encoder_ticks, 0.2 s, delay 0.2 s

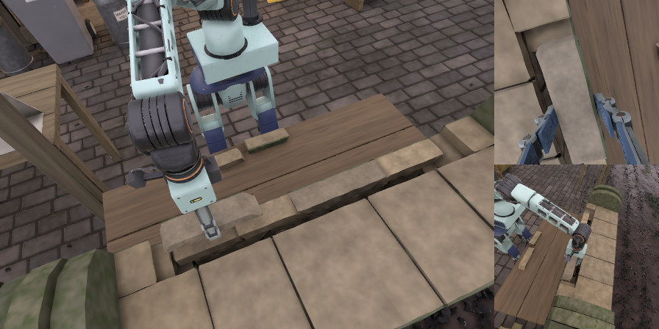R joints 35 52 31 54 -25 78 -100, 633 -236 380, 1 0 -100, -100 0 -1, 59. Torso joints 424. Base. Camera 918 -203 919, -57 13 -81, 36 93 -10
2451,2643,2406,2664,1766,2941,909,59,424,0,0,2048

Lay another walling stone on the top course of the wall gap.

2468,2673,2397,2660,1759,2914,886,45,425,0,0,2048
